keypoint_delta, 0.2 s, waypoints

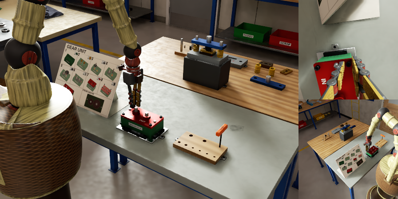R -72 880 1496, 1 100 1, 66 -1 75, 19. Base. Camera 981, 0 50 87, 100 0 0

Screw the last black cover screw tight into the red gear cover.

R500500500518500491481500509 B500500500
